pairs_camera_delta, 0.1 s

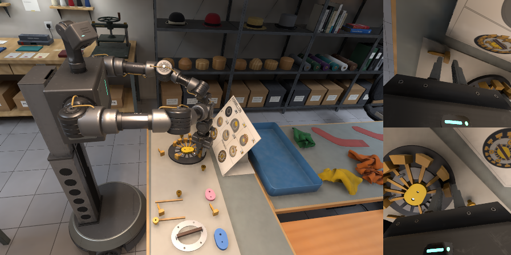R 52 146 1211, -7 79 61, 88 34 -34, 24. L 60 -23 1410, -7 79 61, 30 60 -74, 24. Base. Camera 904, 7 -79 -61

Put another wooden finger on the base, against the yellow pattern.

R: position x=+1 y=-11 z=-9 rotation rx=+0.0 ry=-0.1 rz=+0.1 | L: position x=+0 y=+0 z=+0 | base forward=+0 left=+0 turn_left=+0.0
